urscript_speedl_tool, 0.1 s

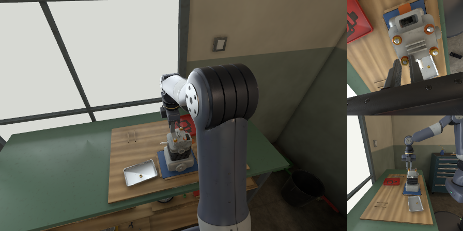R -7 521 517, 1 100 -1, 22 -1 -98, 18. Base. Camera 757, 0 65 76, 100 0 0

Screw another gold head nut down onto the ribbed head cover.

speedl(in_tool([0.003, -0.001, -0.004, -0.01, -0.02, 2.16]), a=5)
rq_move(255)
set_base([0.000, 0.000, 0.00])
